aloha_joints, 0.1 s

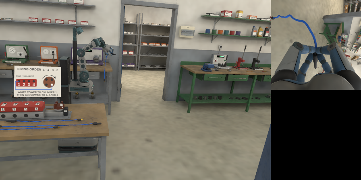R joints 80 -84 -15 81 -62 54 74, 401 63 501, 55 57 -62, 81 -19 55, 12, tips 0 -14 153, 11 0 152, 0 17 154, -22 0 156. Torso joints 573. Base. Camera 334 -2611 870, 15 94 -30, 99 -13 7
[1.394, -1.469, -0.269, 1.409, -1.082, 0.938, 1.291, 0.08, 0.000, -0.014, 0.153, 0.011, 0.000, 0.152, 0.000, 0.017, 0.154, -0.022, 0.000, 0.156, 0.573, 0.000, 0.000, 0.000]

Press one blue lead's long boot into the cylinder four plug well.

[1.396, -1.469, -0.267, 1.407, -1.085, 0.937, 1.294, 0.00, 0.000, 0.004, 0.142, -0.016, 0.000, 0.131, 0.000, -0.015, 0.131, 0.014, 0.000, 0.131, 0.573, 0.008, 0.000, 0.001]
